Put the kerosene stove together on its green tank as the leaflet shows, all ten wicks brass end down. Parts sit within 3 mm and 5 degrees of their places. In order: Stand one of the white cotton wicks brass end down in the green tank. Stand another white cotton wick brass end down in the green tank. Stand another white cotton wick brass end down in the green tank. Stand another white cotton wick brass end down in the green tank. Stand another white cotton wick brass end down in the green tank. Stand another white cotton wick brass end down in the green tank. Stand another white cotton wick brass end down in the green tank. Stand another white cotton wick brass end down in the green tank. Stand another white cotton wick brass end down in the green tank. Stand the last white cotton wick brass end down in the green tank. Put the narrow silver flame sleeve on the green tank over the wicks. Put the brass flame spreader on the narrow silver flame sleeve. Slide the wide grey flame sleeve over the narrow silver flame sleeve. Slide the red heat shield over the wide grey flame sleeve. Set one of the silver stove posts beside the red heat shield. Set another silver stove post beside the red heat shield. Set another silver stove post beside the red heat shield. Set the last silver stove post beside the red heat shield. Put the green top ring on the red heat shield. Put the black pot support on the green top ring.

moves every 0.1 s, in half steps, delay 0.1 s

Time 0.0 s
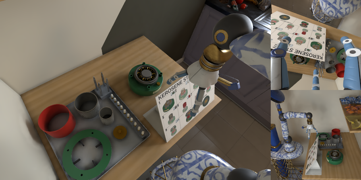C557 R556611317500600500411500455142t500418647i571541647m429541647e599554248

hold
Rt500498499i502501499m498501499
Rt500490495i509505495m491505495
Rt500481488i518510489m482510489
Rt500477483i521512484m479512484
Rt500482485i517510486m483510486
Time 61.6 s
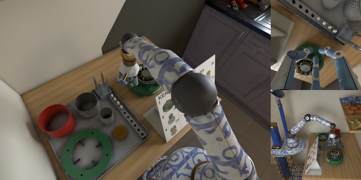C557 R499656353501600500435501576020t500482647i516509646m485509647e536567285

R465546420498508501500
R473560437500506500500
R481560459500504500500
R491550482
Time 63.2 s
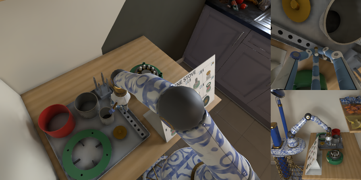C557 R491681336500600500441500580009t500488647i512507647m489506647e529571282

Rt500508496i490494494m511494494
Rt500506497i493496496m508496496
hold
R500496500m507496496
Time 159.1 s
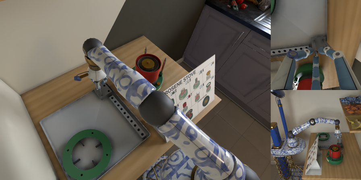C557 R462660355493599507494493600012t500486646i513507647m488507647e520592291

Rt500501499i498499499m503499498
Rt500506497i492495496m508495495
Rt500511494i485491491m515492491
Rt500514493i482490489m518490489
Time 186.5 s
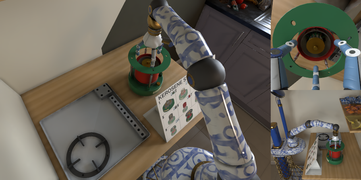C557 R527638387500600500421500439113t500436646i556532649m445532649e554578311

R500508500
R500510500t500470491
R500508500
R500508500
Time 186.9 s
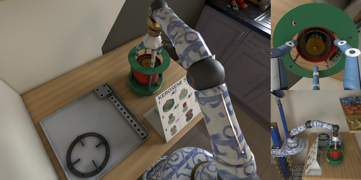C557 R526640387500600500420500440112t500436647i556532649m445532649e554579311

R500508500
R500508500
R500508500
R500510500
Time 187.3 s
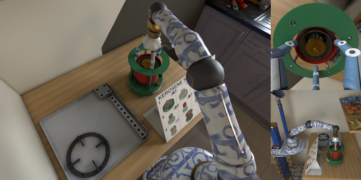C557 R526642387500600500420500440112t500436647i556532649m445532649e554579311

R500510500
R502508499
R502508499
R500508500m456522475
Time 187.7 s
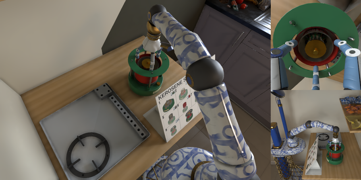C557 R526645387500600500420500440112t500436647i556532649m445532649e554579311

R499506498
hold
Rt500470490
R500502500497500500500t500470490
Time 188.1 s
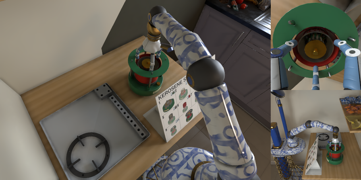C557 R526645387499600500420499440112t500435647i556532649m445532649e554579311

hold
Rt500470490
hold
Rt500495498i518509493m483509493
Rt500502499i502501497m495503497
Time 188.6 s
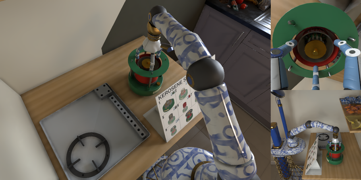C557 R526645387499600499420499440112t500436647i556532648m444532648e554579312

R500500500t500504500i502501498m499501498
Ri499499499m502499499
R500492500m501499500
R502476499t500514500i480488500m520489500
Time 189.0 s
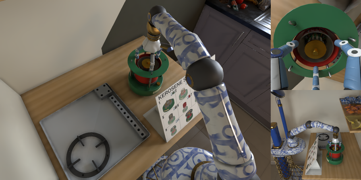C557 R526645387499600499420499440109t500439647i555532647m445532646e554580312

R502468499t500527497i464479495m536479495
R500478500t500498500i501500500m499500500
Ri513508500
hold
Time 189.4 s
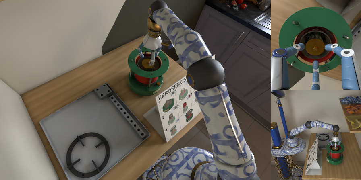C557 R526640387499600499420499440087t500446647i543525647m457525647e554579312

hold
R495482494t500500499i501501499m499501499
R485466481500498500500t500501500
R464466454
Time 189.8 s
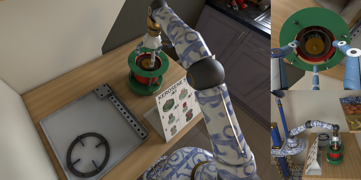C557 R525637386499600499420499439101t500442646i550529646m449529647e554578310

R446476431500496500500
R433490418502494499500
R429502413499494498500
R428510412499494498500
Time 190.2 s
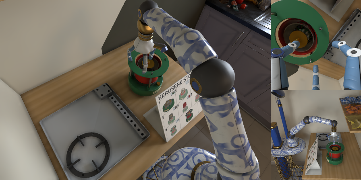C557 R512634369500600499423499437100t500442647i550529646m450529646e550567298

R429516413500494500500e474472444
R429518413500494500500
R429520413498494501500
R432522416498492501500
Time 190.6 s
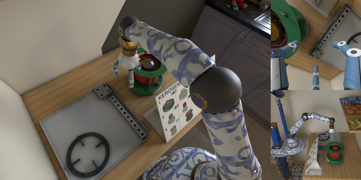C557 R496639350500600500425500433100t500442647i550529646m450529646e545562286

R432524414500492500500
R429524413500492500500
R430524415500492500500
R432526416500492500500
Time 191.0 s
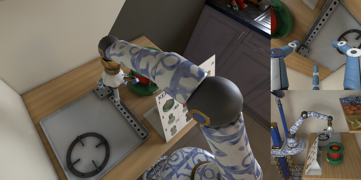C557 R480645329500600500430500428100t500442647i550529646m450529646e540561279

R432526416498492501500
R430526415498492501500
R430528415500492500500e462514468
R433532415500494500500e460520468
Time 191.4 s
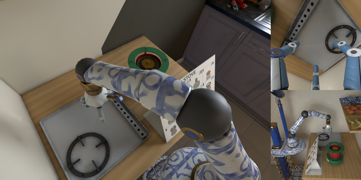C557 R467650312500600500434500425100t500442647i550529646m450529646e533563272

R433536418498494501500e461524470
R434540420498494501500
R435544421501494502500
R438552424501494502500
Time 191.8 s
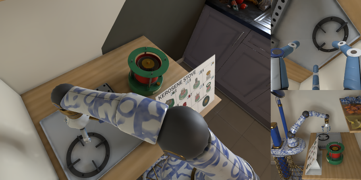C557 R452659295500600500438500422100t500442647i550529646m450529646e524569266

R442558426498494501500
R450568440498494501500
R461576454
R478566472
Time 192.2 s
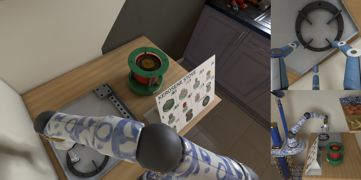C557 R442673281500600500441500420100t500442647i550529646m450529646e514580262

R491548489
R500526497
hold
hold
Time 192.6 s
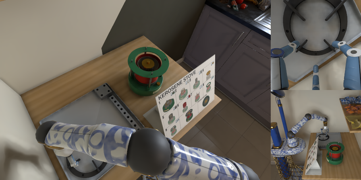C557 R441680279500600500441500420100t500442647i550529646m450529646e512584262

hold
R501498502500498500500
hold
hold
hold
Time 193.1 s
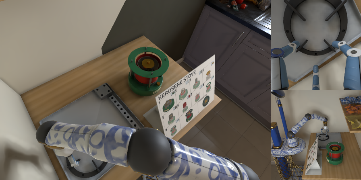C557 R441680279500600500441500419100t500442647i550529646m450529646e513583262

R501512502
R503524500
R503536500
R503540500502498499500t500502499i497498500m503498500
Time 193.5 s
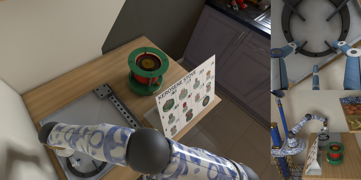C557 R441685279500600500441500419100t500442647i550529646m450529646e511585262

R501536502t500504499i495497500m505497500
R500526500t500504500
Rt500503500i495497500m505497500
R500502500t500502500i495497500m505497500
